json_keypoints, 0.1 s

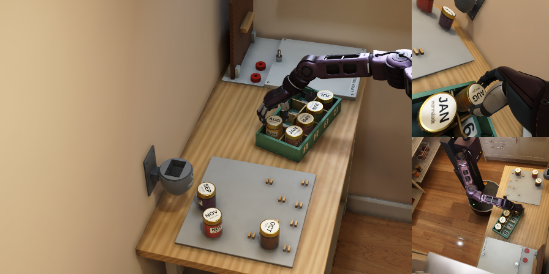R 614 -313 94, 0 0 -100, 86 50 0, 45, tips 13 11 105, 20 69 105, 5 69 105, -8 35 47, -18 35 43. Base. Camera 37 1151 1417, 37 -66 -66, -89 -45 -4
{"arm": {"points": [613.5, -313.5, 213.7, 585.3, -329.9, 93.7, 641.9, -297.0, 93.7], "thumb": [12.7, 10.7, 104.5], "index": [19.9, 68.9, 105.4], "middle": [5.2, 68.6, 105.3], "ring": [-8.3, 35.1, 47.3], "little": [-18.4, 34.6, 43.4]}, "base": [0.0, 0.0, 0.000]}

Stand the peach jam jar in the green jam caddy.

{"arm": {"points": [613.5, -313.4, 204.3, 591.8, -326.2, 84.2, 635.5, -300.8, 84.3], "thumb": [13.2, 27.2, 102.0], "index": [19.4, 60.4, 104.4], "middle": [5.2, 60.7, 103.3], "ring": [-8.4, 35.2, 47.0], "little": [-17.8, 33.8, 44.1]}, "base": [-0.1, -0.2, 0.000]}
